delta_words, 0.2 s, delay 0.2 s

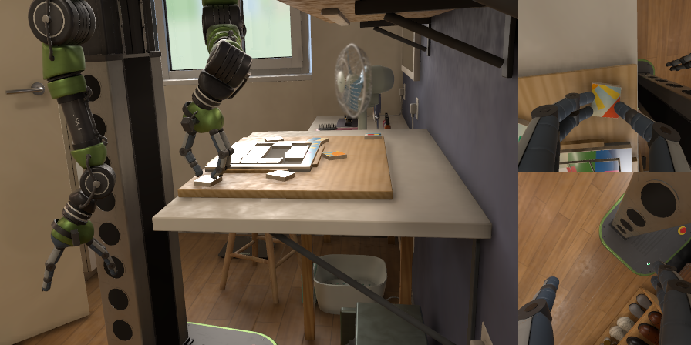R -441 497 1069, -4 99 13, 88 -3 47, 126, tips 0 -75 146, 12 74 147, -12 74 147. L -126 260 1058, 1 100 0, -92 1 40, 28, tips 0 22 144, 12 -23 146, -12 -23 146. Base. Camera 1166, -1 25 97, 100 5 0

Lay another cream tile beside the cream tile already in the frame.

R right 0i500500500m500500500 L down 4 open 6t500504502i500498501m500499501 B500500500
